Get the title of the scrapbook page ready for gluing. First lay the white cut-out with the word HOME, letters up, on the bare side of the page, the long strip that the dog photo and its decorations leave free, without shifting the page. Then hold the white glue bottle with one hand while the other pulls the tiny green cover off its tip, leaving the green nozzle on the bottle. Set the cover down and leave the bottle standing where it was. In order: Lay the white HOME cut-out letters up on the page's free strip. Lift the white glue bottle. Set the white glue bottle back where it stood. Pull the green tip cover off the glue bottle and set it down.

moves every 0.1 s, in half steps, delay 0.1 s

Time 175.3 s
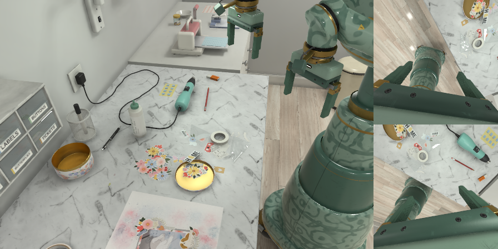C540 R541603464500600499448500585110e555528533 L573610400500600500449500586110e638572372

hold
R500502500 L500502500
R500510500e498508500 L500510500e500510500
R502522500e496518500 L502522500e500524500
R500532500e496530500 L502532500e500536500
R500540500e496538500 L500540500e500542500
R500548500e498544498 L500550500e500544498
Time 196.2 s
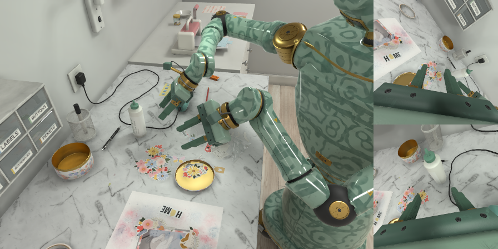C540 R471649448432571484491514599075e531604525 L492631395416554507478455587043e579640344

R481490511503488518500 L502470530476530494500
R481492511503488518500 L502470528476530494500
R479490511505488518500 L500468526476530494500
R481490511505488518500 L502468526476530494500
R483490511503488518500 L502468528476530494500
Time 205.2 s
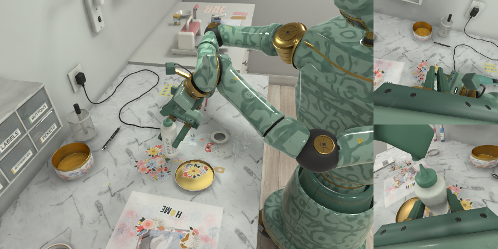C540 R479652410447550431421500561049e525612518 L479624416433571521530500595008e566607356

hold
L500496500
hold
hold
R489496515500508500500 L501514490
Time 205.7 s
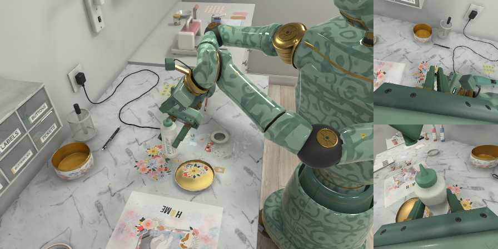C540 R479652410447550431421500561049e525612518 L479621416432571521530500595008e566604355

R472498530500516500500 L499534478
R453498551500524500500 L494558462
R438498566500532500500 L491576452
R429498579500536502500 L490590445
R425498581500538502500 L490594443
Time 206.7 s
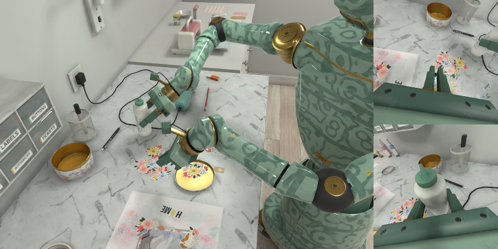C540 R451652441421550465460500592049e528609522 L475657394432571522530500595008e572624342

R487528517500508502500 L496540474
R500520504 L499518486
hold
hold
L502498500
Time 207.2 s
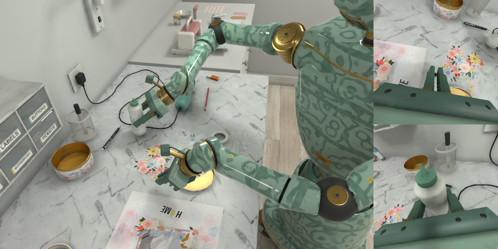C540 R446657447418550473469500595049e528611521 L473667387432570522531500595008e574628340

R502498498 L502500500
R502502500 L502506500
R502506500 L502514500
R502508500 L502520502
R502508500 L502520500
R502508500 L502518500
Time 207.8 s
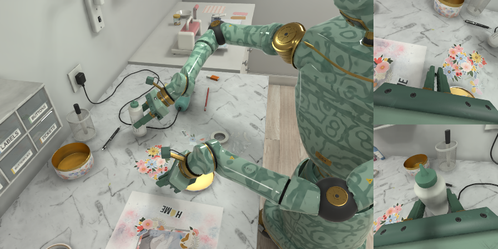C540 R446659447418550473469500595049e528611521 L474669387432571521530500595008e575630341

R502506500 L502514500
L502508500
hold
hold
R500500500500500500531 L502502500500500498518
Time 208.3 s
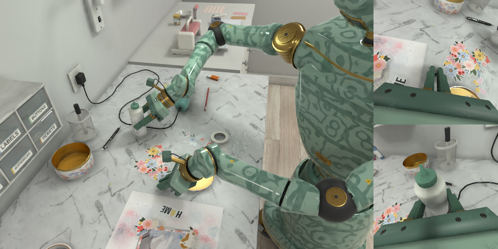C540 R446660447418550473469500595049e527612521 L474673387432570522531500595008e575631341

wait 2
L500498500
hold
R502498500
R508494501 L504492500
R518484505 L510480497
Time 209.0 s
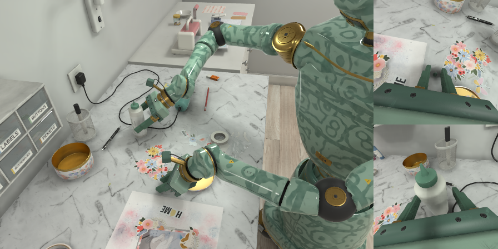C540 R446661447418550473469500595080e527612521 L474673387433571522531500595026e575631342

R533470512 L518464493
R547456517 L528448492
R559448520 L534434492
R566442522 L537428490
R564444522 L537428490e507472457
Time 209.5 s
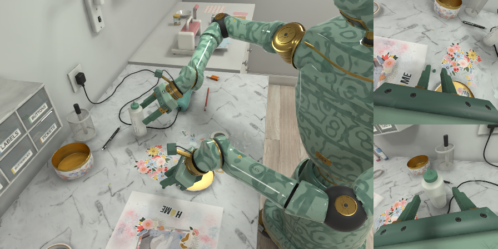C540 R456652450418550473469500595080e533605527 L479663386433571521530500595026e577629334

R561446520 L533432490
R551454517e540466523 L528444492
R537466512 L520460495
R520480507 L512476497
hold
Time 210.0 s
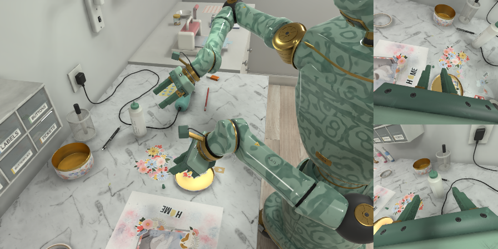C540 R470640454418550473469500595080e543594533 L487648383433571521530500595026e578623326

hold
hold
hold
hold
hold
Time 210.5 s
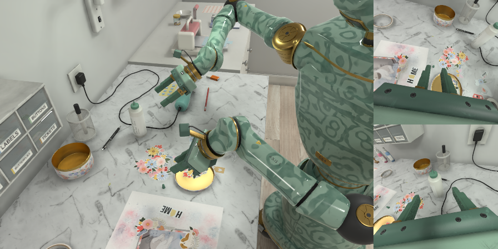C540 R471639455418550473469500595080e544593534 L487647383433571522531500595026e578623325

hold
hold
hold
hold
hold
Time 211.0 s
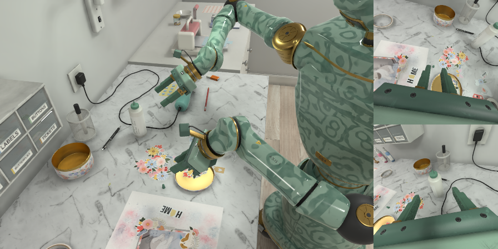C540 R471639455418550473469500595080e544593534 L487647383433571522531500595026e578623325

done
